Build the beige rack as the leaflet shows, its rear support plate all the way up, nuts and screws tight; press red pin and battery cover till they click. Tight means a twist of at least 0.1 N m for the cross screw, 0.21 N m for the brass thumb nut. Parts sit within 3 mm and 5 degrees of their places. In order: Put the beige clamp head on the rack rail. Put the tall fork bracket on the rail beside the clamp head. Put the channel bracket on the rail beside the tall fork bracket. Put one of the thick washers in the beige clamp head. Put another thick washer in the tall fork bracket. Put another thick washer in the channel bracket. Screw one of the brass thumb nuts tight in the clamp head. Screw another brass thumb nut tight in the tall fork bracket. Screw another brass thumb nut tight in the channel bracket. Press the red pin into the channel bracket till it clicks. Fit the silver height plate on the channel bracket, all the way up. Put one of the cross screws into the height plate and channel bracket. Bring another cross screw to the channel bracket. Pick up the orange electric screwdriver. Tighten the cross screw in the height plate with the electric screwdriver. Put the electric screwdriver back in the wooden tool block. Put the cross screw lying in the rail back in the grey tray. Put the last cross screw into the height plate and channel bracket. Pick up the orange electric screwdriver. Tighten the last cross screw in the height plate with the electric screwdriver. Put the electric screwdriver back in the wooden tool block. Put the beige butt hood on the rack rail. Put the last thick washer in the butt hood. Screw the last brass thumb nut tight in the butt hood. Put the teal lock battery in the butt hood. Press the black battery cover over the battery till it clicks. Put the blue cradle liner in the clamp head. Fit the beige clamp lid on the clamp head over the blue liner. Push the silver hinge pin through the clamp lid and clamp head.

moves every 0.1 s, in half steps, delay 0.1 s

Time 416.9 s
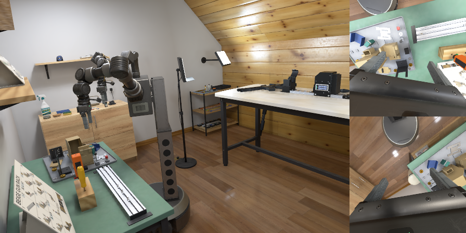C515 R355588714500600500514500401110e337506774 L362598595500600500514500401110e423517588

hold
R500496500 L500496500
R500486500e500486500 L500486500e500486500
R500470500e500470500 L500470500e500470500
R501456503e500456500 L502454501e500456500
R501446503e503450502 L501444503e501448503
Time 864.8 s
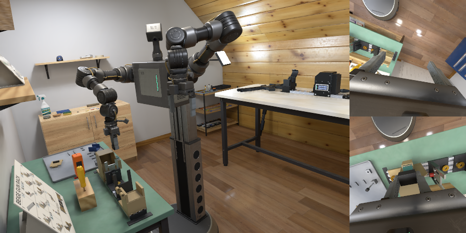C515 R405626568500600501553501415041e367527605 L503564489500600500567500426110e557483518

R499522502
R500506500
hold
hold
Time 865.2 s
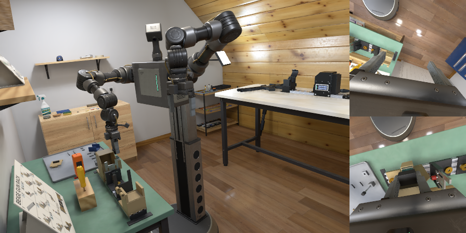C515 R405632568500600500554500416041e367532605 L503564489500600500567500426110e557483518

R497512501501500498500
R496524500
R496532500502500497500
R497530501
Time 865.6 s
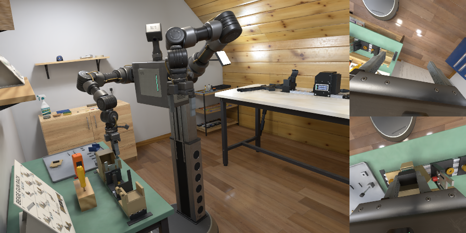C515 R404635568501600501554500416041e367533605 L503564489500600500567500426110e557483518

R499524502
R500518500
R500510500
hold
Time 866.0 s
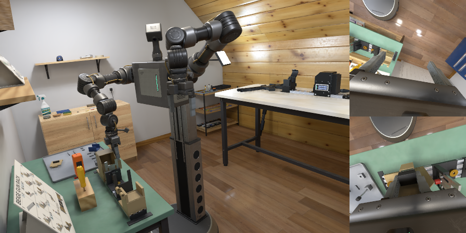C515 R404640568502600502554500416041e367537604 L503564489500600500567500426110e557483518

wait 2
R500504500
R500510500
R500514500
R500514500
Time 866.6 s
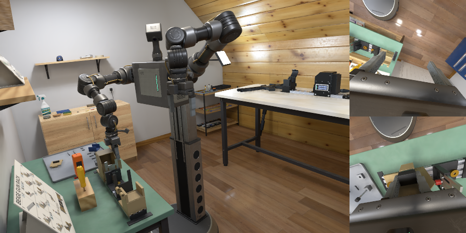C515 R404641568502600502554500416041e367538604 L503564489500600500567500426110e557483518

R499512502
R499512502
R499516502
R499518502
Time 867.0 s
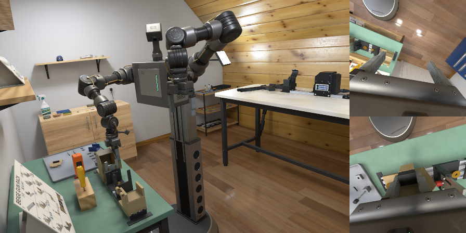C515 R404643568502600501554500416041e368540604 L503564489500600500567500426110e557483518

R499514502
R500506500
R500500500
R500494500
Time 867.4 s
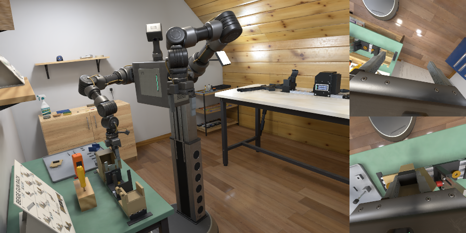C515 R404643568501600501554500416041e368540604 L503564490500600500567500426110e557484518

hold
hold
hold
R500494500501500498511
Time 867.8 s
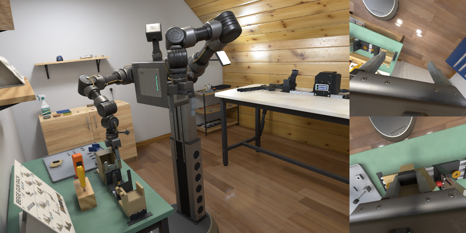C515 R404643568501600501553500416041e368540604 L503564489500600500567500426110e556483518

hold
hold
hold
hold
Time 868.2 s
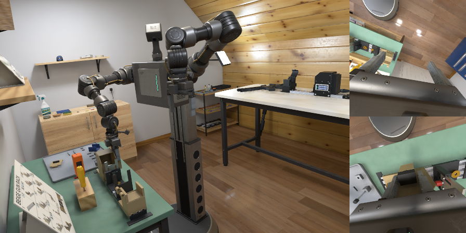C515 R404642567502600501553500415052e368539604 L503564489500600500567500426110e557483518

R499500502
R499490502
R499472502
R500444500
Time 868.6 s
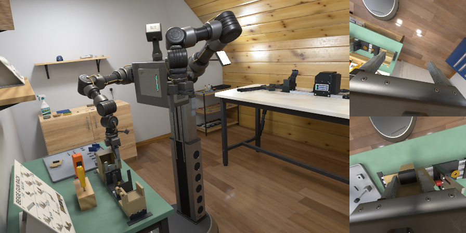C515 R404641568502600501554500416052e367539604 L503564489500600500567500426110e557483518

R500418500
R496402507502506501500
R490392517502518501500
R476404535502536501500
